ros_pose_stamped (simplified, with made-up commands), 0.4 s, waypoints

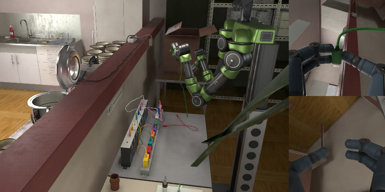R 300 -660 337, 37 -19 -91, 64 76 10, 29, tips 0 -23 130, 12 22 131, -12 22 131. L 471 -204 650, 38 -92 9, -11 -14 -98, 12, tips 0 15 128, 12 -14 131, -12 -14 130. Base. Camera 362 1750 1097, 15 -91 -39, -99 -17 1
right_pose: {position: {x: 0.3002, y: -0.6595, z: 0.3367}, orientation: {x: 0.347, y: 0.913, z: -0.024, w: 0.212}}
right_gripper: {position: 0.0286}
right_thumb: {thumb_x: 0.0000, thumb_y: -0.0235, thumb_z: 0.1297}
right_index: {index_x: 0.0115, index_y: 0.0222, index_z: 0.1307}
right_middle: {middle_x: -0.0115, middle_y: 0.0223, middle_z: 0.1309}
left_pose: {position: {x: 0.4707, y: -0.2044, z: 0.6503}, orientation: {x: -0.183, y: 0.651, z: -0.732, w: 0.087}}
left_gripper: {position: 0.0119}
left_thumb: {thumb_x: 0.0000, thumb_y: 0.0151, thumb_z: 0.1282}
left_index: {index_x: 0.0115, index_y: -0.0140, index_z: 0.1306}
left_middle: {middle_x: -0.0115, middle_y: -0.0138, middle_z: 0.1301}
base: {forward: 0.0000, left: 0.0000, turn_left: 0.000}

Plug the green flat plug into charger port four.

right_pose: {position: {x: 0.2994, y: -0.6593, z: 0.3364}, orientation: {x: 0.348, y: 0.913, z: -0.023, w: 0.213}}
right_gripper: {position: 0.0284}
right_thumb: {thumb_x: 0.0000, thumb_y: -0.0239, thumb_z: 0.1299}
right_index: {index_x: 0.0115, index_y: 0.0231, index_z: 0.1310}
right_middle: {middle_x: -0.0115, middle_y: 0.0222, middle_z: 0.1310}
left_pose: {position: {x: 0.4711, y: -0.2050, z: 0.6502}, orientation: {x: -0.184, y: 0.652, z: -0.730, w: 0.087}}
left_gripper: {position: 0.0000}
left_thumb: {thumb_x: 0.0000, thumb_y: 0.0058, thumb_z: 0.1238}
left_index: {index_x: 0.0115, index_y: -0.0030, index_z: 0.1242}
left_middle: {middle_x: -0.0115, middle_y: -0.0039, middle_z: 0.1246}
base: {forward: 0.0001, left: -0.0003, turn_left: 0.000}
